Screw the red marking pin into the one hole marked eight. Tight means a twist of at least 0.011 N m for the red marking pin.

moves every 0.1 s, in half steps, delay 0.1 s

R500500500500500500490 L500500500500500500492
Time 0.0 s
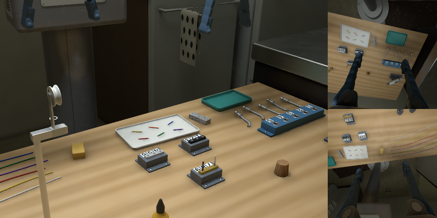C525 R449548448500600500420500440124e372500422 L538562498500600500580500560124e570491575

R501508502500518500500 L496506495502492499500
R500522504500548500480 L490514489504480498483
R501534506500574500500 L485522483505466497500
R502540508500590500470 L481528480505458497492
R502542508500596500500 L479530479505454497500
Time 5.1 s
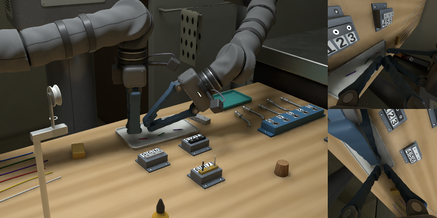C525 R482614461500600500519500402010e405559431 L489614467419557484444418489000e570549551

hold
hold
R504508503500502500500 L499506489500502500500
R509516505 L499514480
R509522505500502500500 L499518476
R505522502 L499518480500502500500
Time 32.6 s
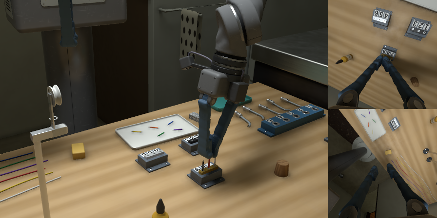C525 R450559456500600500517500402029e381524419 L522606421485597482561524576000e552512508

L507500497498376501500
L508500498498370501500e489484492
L509500500498364501500e481490483
L510500502500360500500e471492472
L510498502499358498500
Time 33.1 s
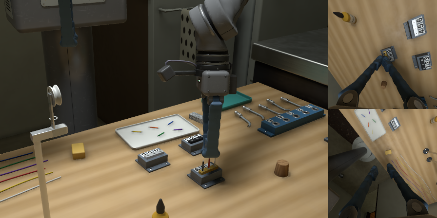C525 R450559456500600500517500402029e381524419 L524606421506597477473524593000e549508506

L509498505499360498500
L507498505499364498500
L505500506500370500500
L502500508500378500500
L502504508500386500500
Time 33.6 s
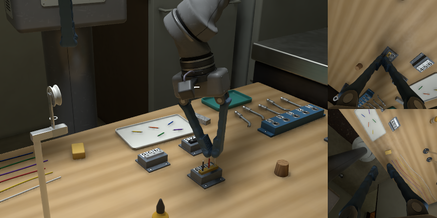C525 R450559456500600500517500402029e381524419 L525606422522597493407524529000e539509498

L500508509502398499500
L501514506502430499500
L499516503
L500512500499508498500
L499510498499542498500
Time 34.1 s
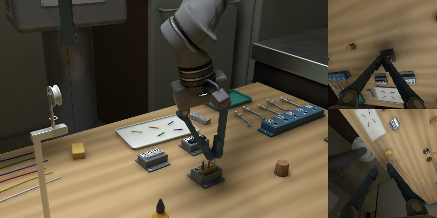C525 R450559456500600500517500402029e381524419 L525608423524597504404524485000e534512493

L500510496500570500500
L500508496500586500500
L499508494500602500500
L497508495500612500500
L495508494500622500500
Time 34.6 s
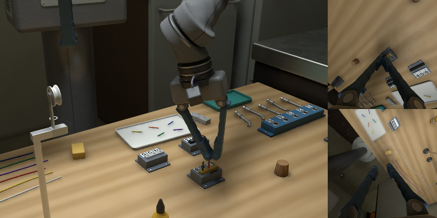C525 R450559456500600500517500402029e381524419 L525608422523597491410524536000e539510497

L493508495500630500500
L491508495500636500500
L492508497500640500500
L490508498501640502500
L491508500501638502500
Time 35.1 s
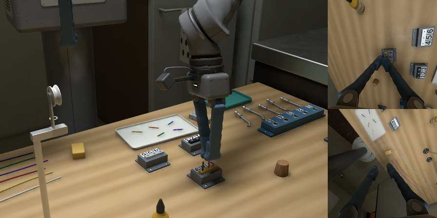C525 R450559456500600500517500402029e381524419 L524608421504597476487524596000e550510507

L490508503500632500500
L491508504498628501500
L491508504498618501500
L494508505501608502500
L494508505500594500500
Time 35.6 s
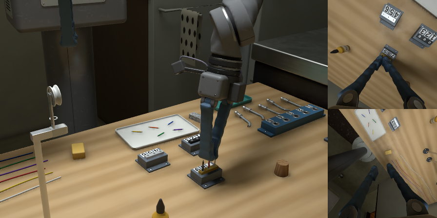C525 R450559456500600500517500402029e381524419 L522608421484597482567524571000e552515508

L495508504500580500500
L497508504498556501500
hold
hold
hold
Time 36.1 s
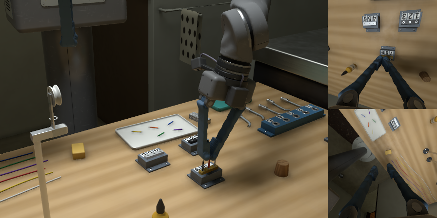C525 R450559456500600500517500402029e381524419 L521608422478597489588524542000e550518506

hold
hold
L499500503
L498494501500496500500
L502490499500470500500
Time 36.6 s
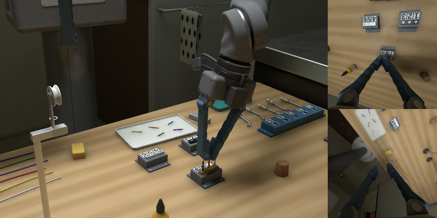C525 R450559456500600500517500402029e381524419 L521608422478597489587524542000e550517506

L503490496500438500500
L506494495500410500500
L506496495500394500500
L506498495500384500500e500466504
L507498497500378500500
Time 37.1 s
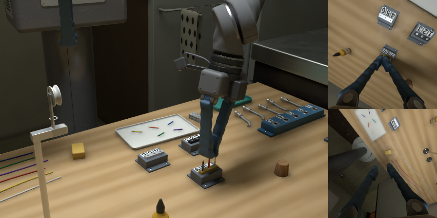C525 R450559456500600500517500402029e381524419 L522606421489597479547524585000e552513509

L507498497500370500500
L508500498500364500500
L510500502500360500500
L511500504497358499500
L509498505499360498500
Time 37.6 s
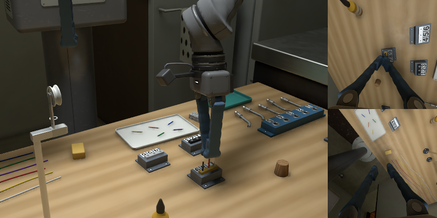C525 R450559456500600500517500402029e381524419 L524606421511597479455523586000e547507504

L507500505499364498500
L503500507500370500500
L504502509499376498500
L502502508499386498500
L499506507502400499500
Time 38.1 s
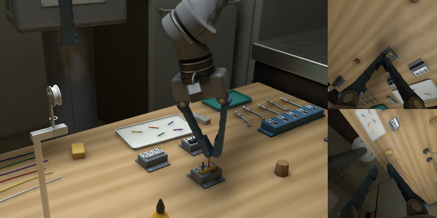C525 R450559456500600500517500402029e381524419 L526606422524597496404524513000e537509496

L498512505500430500500
L500516504500466500500
L500512500500508500500
L501510497500540500500
L500510496500568500500
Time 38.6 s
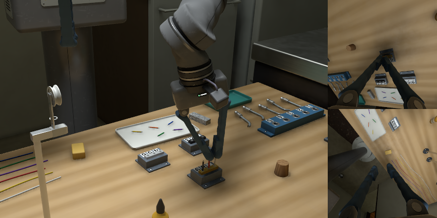C525 R450559456500600500517500402029e381524419 L525608423524597503404524488000e534511493

L500508496500586500500
L499508494500602500500
L497508495500612500500
L496508495500624500500
L493508495500630500500
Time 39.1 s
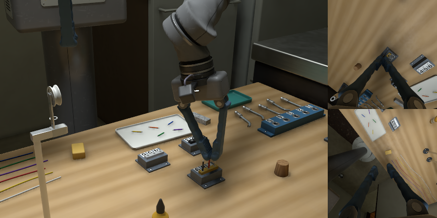C525 R450559456500600500517500402029e381524419 L525608421520597487417524550000e540509498

L493508495500636500500
L491508495500640500500
L490508498500640500500
L491508500500638500500
L492508502498632501500
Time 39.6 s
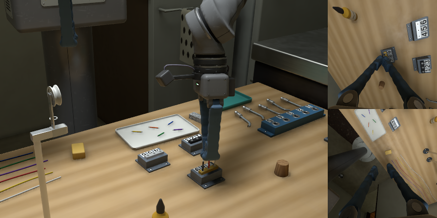C525 R450559456500600500517500402029e381524419 L523608421499597476506524597000e550510507

L491508504499628503500
L494508505499618503500
L492508506500608500500
L494508505500594500500
L494508505500580500500
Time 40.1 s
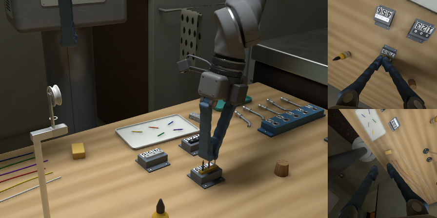C525 R450559456500600500517500402029e381524419 L522608421482597485576524561000e551516508

L497508504500554500500
L499508503498530501500
L498508501
hold
hold
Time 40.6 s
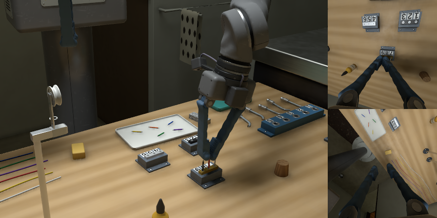C525 R450559456500600500517500402029e381524419 L521608422478597489588524542000e550517506

hold
L498500501
L498494501500496500500
L501490497500470500500
L503490496500438500500
